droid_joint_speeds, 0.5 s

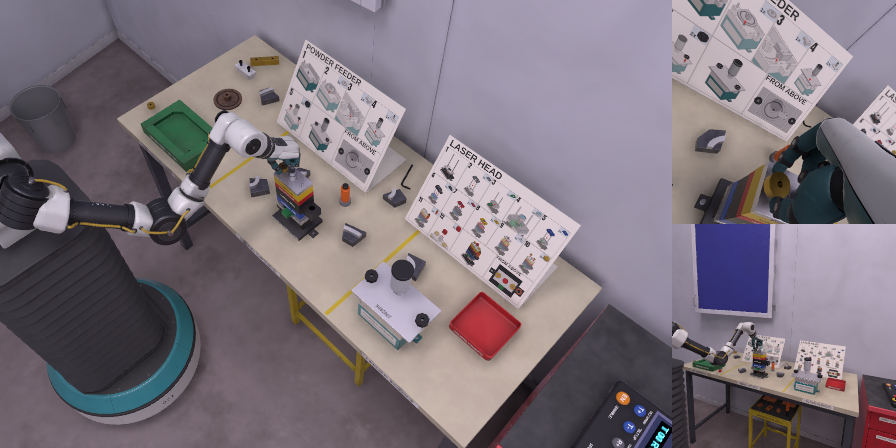R joints 46 21 88 16 -96 5, 597 -378 227, 0 0 -100, 99 -13 0, 10, tips 9 28 125, 21 62 126, 6 45 70, -10 42 62, -21 40 56. Torso joints 390. Base. Camera -19 -1217 1503, 38 39 -84, 72 -70 0

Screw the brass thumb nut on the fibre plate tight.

[0.00, 0.00, 0.00, 0.00, 0.00, 0.00, 0.84, -0.002, -0.037, 0.008, -0.008, 0.037, 0.010, 0.000, 0.000, 0.000, 0.000, 0.000, 0.000, 0.000, 0.000, 0.000, 0.000, 0.000, 0.000, 0.000]
